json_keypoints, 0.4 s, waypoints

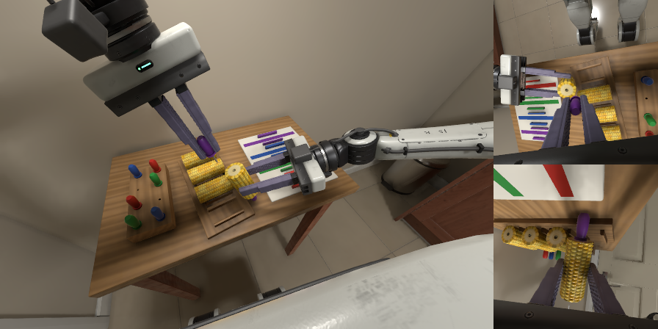R 376 -79 90, 15 93 -34, -99 16 -1, 42. L 387 -12 207, -5 -30 -95, -11 95 -30, 17. Base. Head -16 49. Camera 146 -21 421, 64 -18 -75, -27 -96 0
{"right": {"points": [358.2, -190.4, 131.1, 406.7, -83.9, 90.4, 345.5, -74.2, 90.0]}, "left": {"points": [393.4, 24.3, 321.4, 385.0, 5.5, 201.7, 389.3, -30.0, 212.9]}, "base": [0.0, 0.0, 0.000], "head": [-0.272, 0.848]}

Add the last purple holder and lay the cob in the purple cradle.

{"right": {"points": [358.0, -190.5, 131.7, 405.2, -83.5, 91.4, 346.4, -74.4, 90.7]}, "left": {"points": [388.4, 2.6, 312.9, 381.3, -25.9, 196.1, 383.5, -44.8, 202.3]}, "base": [0.0, 0.0, -0.001]}
